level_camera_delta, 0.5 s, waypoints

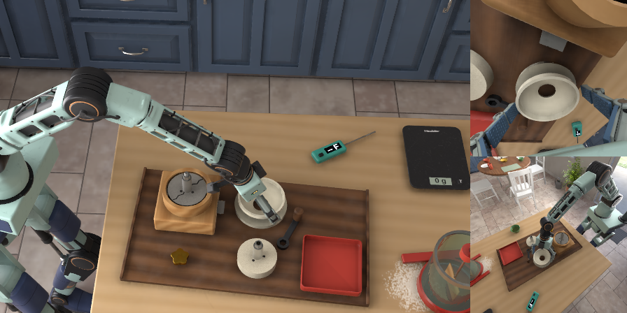R 107 1594 1026, 33 92 20, -49 -2 87, 138. Camera 2551, 2 81 59, 100 -2 0

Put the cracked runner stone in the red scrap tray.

R492464500501505498484
